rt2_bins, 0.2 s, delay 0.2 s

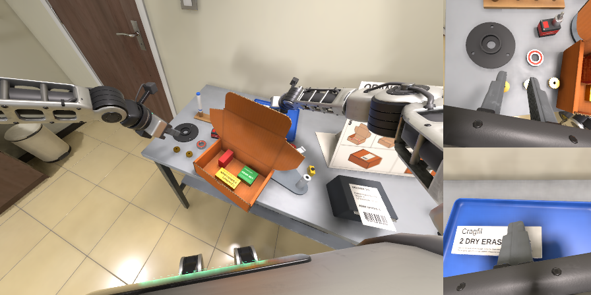R 692 -375 39, 70 -18 -69, -25 -97 0, 0. L 495 108 130, 41 -40 -82, -73 -69 -3, 30. Base. Head -8 52. Camera 114 -10 492, 62 -9 -78, -14 -99 0

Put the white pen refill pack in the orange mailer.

0 116 129 128 131 142 116 255 128 128 128 128 128 128 185 128 128 128 128 128
